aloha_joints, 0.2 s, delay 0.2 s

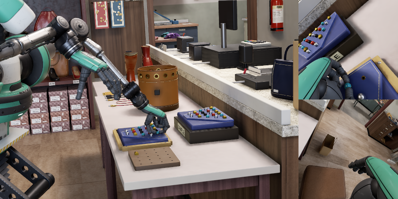R joints 119 58 -85 134 -102 90 -104, 409 -126 327, 0 0 -100, 100 0 0, 96, tips 15 -12 123, 21 106 124, 4 106 125, -13 107 122, -28 104 102. L joints -36 118 -6 96 45 -13 88, 478 512 30, -1 -1 -100, -95 -33 2, 2, tips 18 -34 106, 19 -58 108, 6 -44 67, -10 -42 59, -22 -41 53. Torso joints 239. Camera 790 -1491 590, -16 97 -20, 99 16 -6
[-0.626, 2.060, -0.108, 1.669, 0.782, -0.235, 1.545, 0.03, 0.018, -0.034, 0.106, 0.019, -0.058, 0.108, 0.006, -0.044, 0.067, -0.010, -0.042, 0.059, -0.022, -0.041, 0.053, 2.076, 1.008, -1.492, 2.344, -1.778, 1.563, -1.811, 1.00, 0.015, -0.012, 0.123, 0.021, 0.106, 0.124, 0.004, 0.106, 0.125, -0.013, 0.107, 0.122, -0.028, 0.104, 0.102, 0.239]

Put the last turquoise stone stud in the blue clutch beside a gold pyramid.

[-0.619, 2.060, -0.113, 1.673, 0.782, -0.236, 1.544, 0.04, 0.018, -0.032, 0.106, 0.018, -0.060, 0.108, 0.007, -0.044, 0.067, -0.010, -0.042, 0.058, -0.021, -0.042, 0.053, 2.077, 1.008, -1.492, 2.344, -1.778, 1.564, -1.811, 1.00, 0.015, -0.012, 0.123, 0.021, 0.106, 0.124, 0.004, 0.106, 0.125, -0.013, 0.107, 0.122, -0.028, 0.104, 0.102, 0.239]
